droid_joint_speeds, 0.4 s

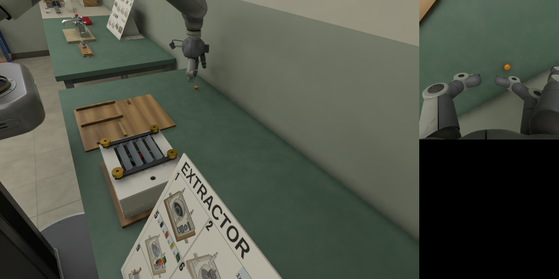R joints -18 57 -11 67 -8 67 -58, 740 142 74, 0 0 -100, 70 71 0, 25, tips 0 -28 158, 30 125 157, 0 21 160, -30 125 157. Torso joints 823. Base. Camera 195 -686 511, 49 61 -63, 80 -59 5

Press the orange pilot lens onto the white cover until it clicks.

[0.07, 0.44, 0.24, -0.75, -0.36, 0.35, -1.05, 0.87, 0.000, 0.011, 0.000, 0.000, 0.000, -0.001, 0.000, 0.003, 0.002, 0.000, 0.000, -0.001, 0.000, 0.000, 0.000, 0.000]
